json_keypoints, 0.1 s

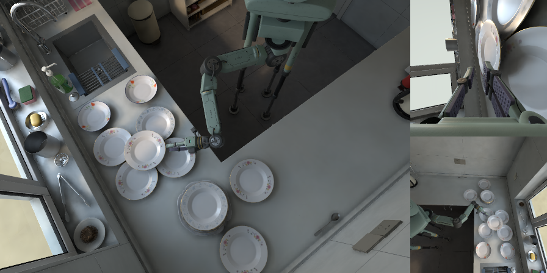R 811 -431 924, 23 -94 -26, -6 25 -97, 19. Base. Camera 1091 -138 2053, -31 -11 -95, -21 98 -5
{"arm": {"points": [784.1, -317.9, 955.2, 812.6, -435.5, 943.3, 810.3, -425.6, 905.2]}, "base": [0.0, 0.0, 0.000]}

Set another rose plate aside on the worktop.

{"arm": {"points": [783.2, -316.8, 954.1, 811.7, -434.4, 942.1, 809.4, -424.5, 904.0]}, "base": [-0.1, 0.2, 0.000]}
